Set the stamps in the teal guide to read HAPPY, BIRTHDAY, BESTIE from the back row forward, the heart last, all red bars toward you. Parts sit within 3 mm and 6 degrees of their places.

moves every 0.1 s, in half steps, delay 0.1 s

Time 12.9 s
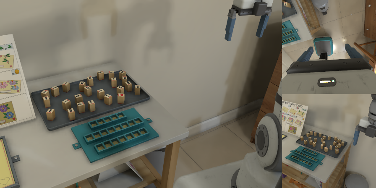C534 R586586466500600501594500535110e581498378

hold
B504500502
B513500508
B524500516
B534501526
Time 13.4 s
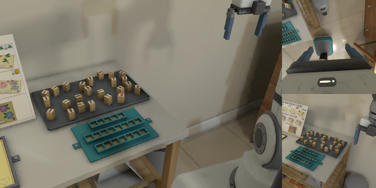C534 R583586470500600501594500535110e579498382

R496502503 B540501533
B541501536
B537502533
B529502528
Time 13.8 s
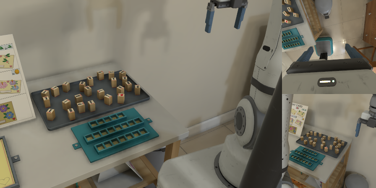C534 R569586485500600501591500542110e571498397

B517503518
R504498497
hold
hold
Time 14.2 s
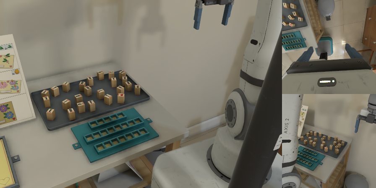C534 R564586489500600501590499544110e569498401

hold
hold
hold
R486508503500500500460 B500500500
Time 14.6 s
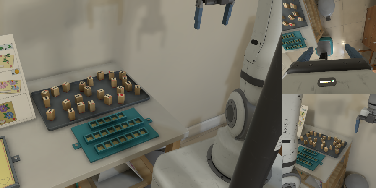C534 R564586489500600501590500544110e569498401

R467520510500498500460
R438538518500498500460
R417554524500496500460
R402564529500496500460
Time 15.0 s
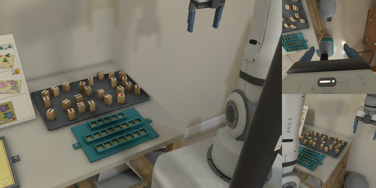C534 R553593492500600501589499546091e566500407

R394568532500496500460
R392568531500496500460
R392568531500496502462
R392568531
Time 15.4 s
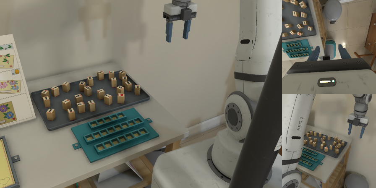C534 R532607498501600500588499548055e557505420

R392568531500498502500
R390570531500496500500
R390570533
R392570533500496502500
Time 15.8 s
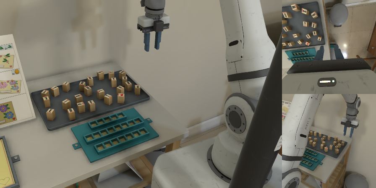C534 R512619504501600500587499550035e548512429

R392568533500496502500
R392568531500496502500
R390568531500496502500
R392568533500496502500
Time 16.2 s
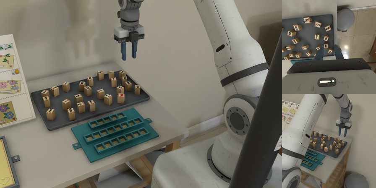C534 R487635511500600499585500552035e530530443

R394568532502496502500
R400566529502496502500
R413558525500496502500
R441542519
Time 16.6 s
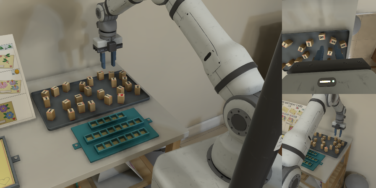C534 R469647516500600500584500555035e520544448

R465524511500498500500
R487510505
hold
hold
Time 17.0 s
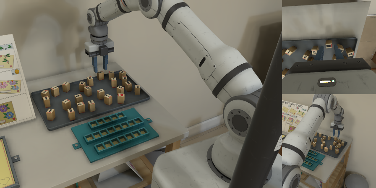C534 R462652518501600499583500556035e514554451

hold
hold
R500508502
R498518502
R498526502
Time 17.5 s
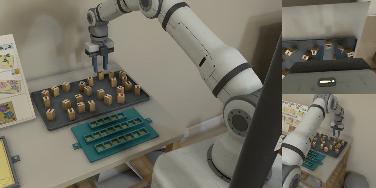C534 R462652518500600500583500555035e514554451

R500528500
R502520500
R502512500
R500504500
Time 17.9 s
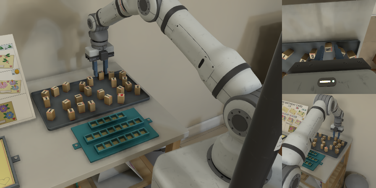C534 R462657518500600500583500555035e513558453

hold
R500500500500500502479
hold
hold
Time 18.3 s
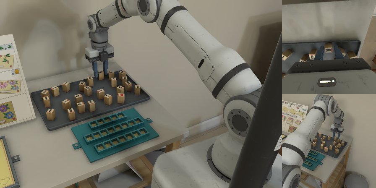C534 R462658518499600500583501555035e514558453

hold
hold
hold
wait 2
R500484500
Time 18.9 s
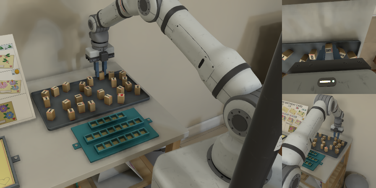C534 R462658518499600500583501555023e514558453

R500468500500502500500
R500452498500510500500
R499448496500522498500
R501454482500538498500
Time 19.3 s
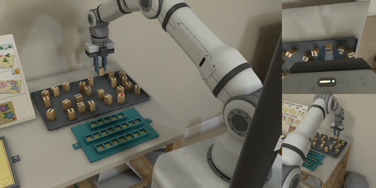C534 R462650518500600500587500549023e515553451

R501462461500550500500
R504472426500556500500
R505478395500558500500
R506486373500560498500
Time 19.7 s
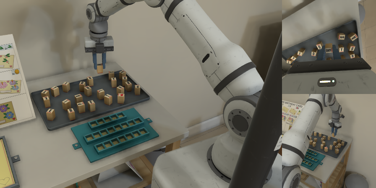C534 R463644505499600500599500514023e516540443

R507488364500560498500
R508494362500558498500
R508496362500558500500
R507500362500560500500
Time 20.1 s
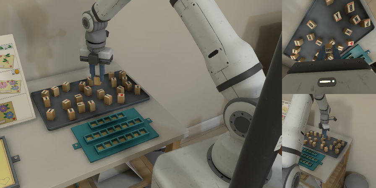C534 R464643477500600501596500472023e518525427

R507504364500560500500
R507508366498558498500
R508510372498558500500
R506512393498558500500
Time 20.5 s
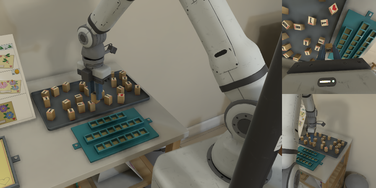C534 R466644450500600501577500436023e519517414

R504516422500556500500
R502524457500542498500
R501530484500528500500
R499530496
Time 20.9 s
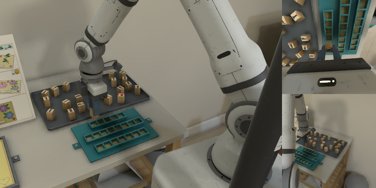C534 R467649439500600501554500416023e516517410

R500522500
R500514500
R500506500500500500500
hold
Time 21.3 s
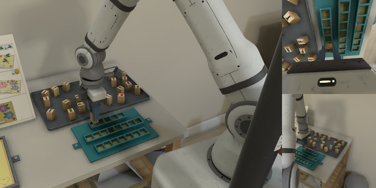C534 R467652439500600501552500415023e515519411

R500500500
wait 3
R498502498
R496506499
R496510501
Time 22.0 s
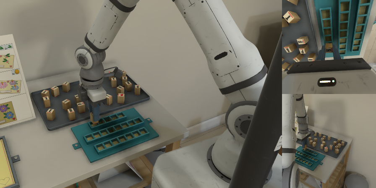C534 R466652439500600501552500415023e514519411

R498510500
R500510500
R502512500
R502512500
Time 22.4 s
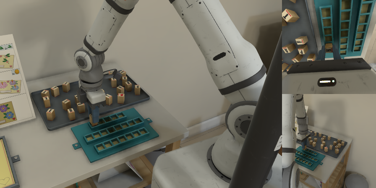C534 R466655439500600500552500415023e513521412

R500512500
R500512500
R500510500500500500511
hold
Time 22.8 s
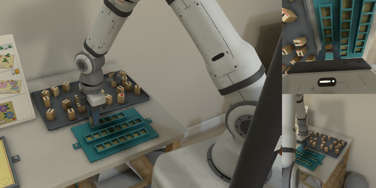C534 R466657439500600500552500415023e511522413

hold
hold
hold
hold
R500480500
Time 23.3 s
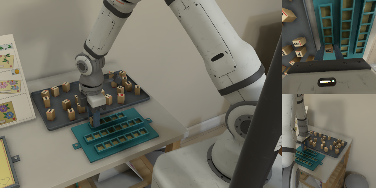C534 R466658439500600500552500415034e511522413

R500462502500498500500
R505458513500486500500
R508468533500468500500
R517478568500444500500
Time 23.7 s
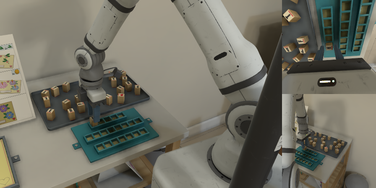C534 R467651440500600501558500418034e516518412

R525482599498424500500
R531488622498414500500
R531492633500410500500
R534496634500410500500
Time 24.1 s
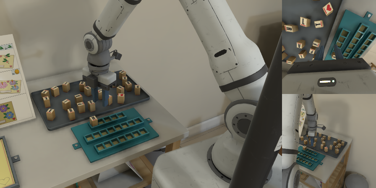C534 R471648461500600500591500458034e520521423

R534496636500410500500
R534500636500410500500
R534504636502410502500
R534508636502410502500
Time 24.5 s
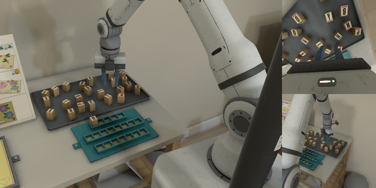C534 R478647489500600499598500520034e524529437

R534510634502412500500
R531512618502426500500
R524514595500442500500
R515512560500466500500
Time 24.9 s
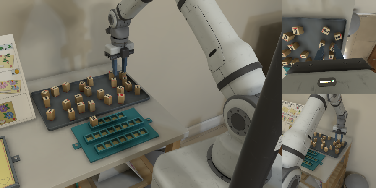C534 R485649515500600500572500569034e526541450

R506510531
R500506510
R500502502502500502500
hold
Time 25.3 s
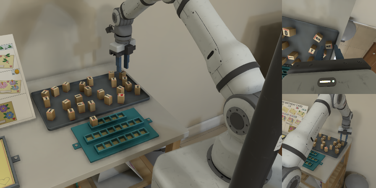C534 R486651521500600499564500576034e526544453

hold
hold
hold
R500508498
R500518498
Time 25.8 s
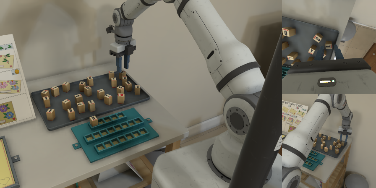C534 R486651521499600500564500576034e527544453

R500528498
R500528500
R500520500
R500512500
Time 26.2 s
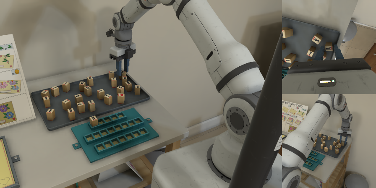C534 R486657521500600500564500576034e526546454

hold
hold
R500500500500500500480
hold
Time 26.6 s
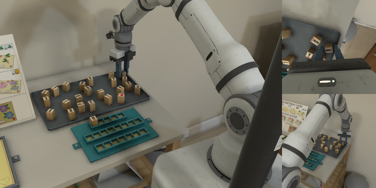C534 R486658521500600500564500576034e526547454

hold
hold
hold
hold
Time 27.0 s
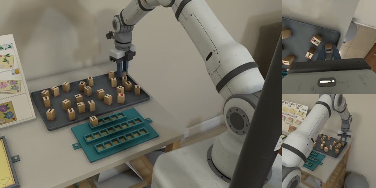C534 R486658521500600500564500576023e525547454

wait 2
R500484500
R500468500
R500452498500512500500
R499450496500526500500
R497452482500544498500
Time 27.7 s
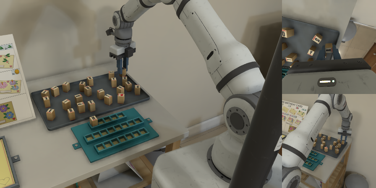C534 R486651520499600500568500573023e527543452

R493462461500558498500
R486472425500568498500
R480480396500570500500
R479484376500570500500
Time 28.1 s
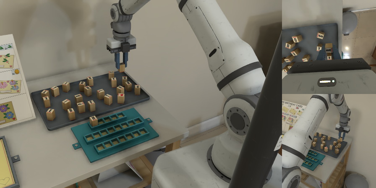C534 R484644510500600500592500539023e526533443

R477488368500568500500
R474494364498568500500
R474498364498570500500
R474502364498570498500
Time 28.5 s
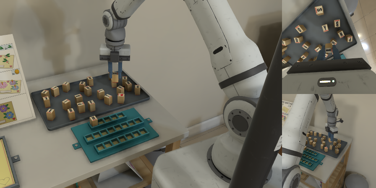C534 R480642487500600501600500498023e525524432

R474504364500570498500
R475506366500570500500
R476508372500570500500
R482512395498568500500
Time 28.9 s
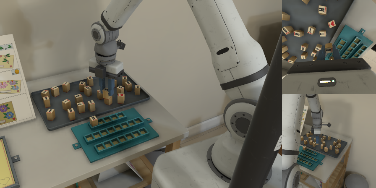C534 R474643456500600501584500445023e522515415

R485518423498566500500
R492526459500550500500
R497534482500532500500
R499532496500516500500
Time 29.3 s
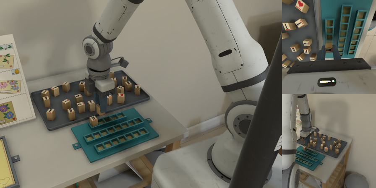C534 R471648442500600500556500417023e519516412

R500526500
R500514500
R500508500
hold
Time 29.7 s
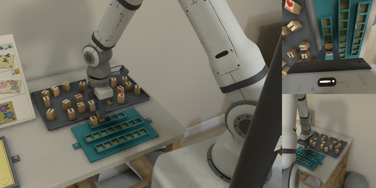C534 R471652442500600500552500415023e517518413

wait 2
R500500502
R500502502
R502506502
R500508502
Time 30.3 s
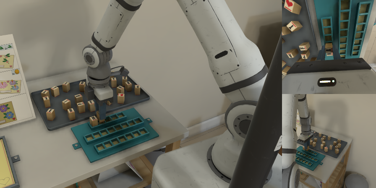C534 R471653442500600500552500415023e516519413

R500510502
R500510500
R500510500
R502510500
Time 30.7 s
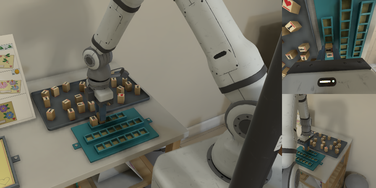C534 R471655442500600500552500415023e515520414

R502512500500500500500
R502512500
R502510500500500500512
hold
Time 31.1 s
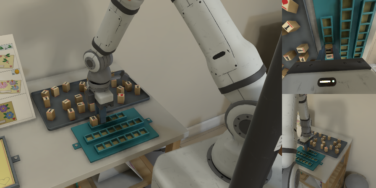C534 R471657442500600500552500415023e514521415

R500500500
hold
hold
hold
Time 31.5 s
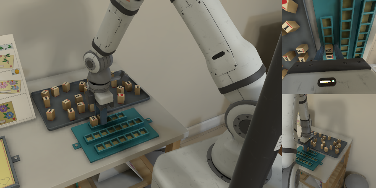C534 R471657442500600500552500415035e514521415

hold
hold
R500482500
R498466500500498500500
R493462505500482500500
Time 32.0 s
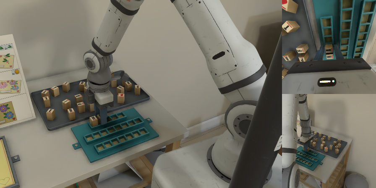C534 R471655442500600500552500415035e516519414

R486472513500462500496
R469480528500432500500
R455486541498410500500
R442494550498396500500
